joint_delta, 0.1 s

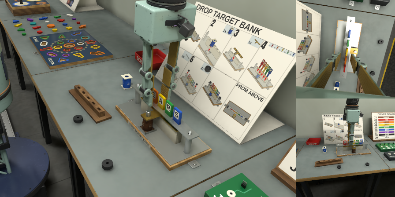R joints 58 41 98 0 41 -148, 455 -679 103, -1 1 -100, -100 -1 1, 44. Torso joints 143. Base. Camera 81 -1218 506, 45 71 -54, 86 -51 6

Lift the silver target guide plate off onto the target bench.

R501504509502481500500 B500500500
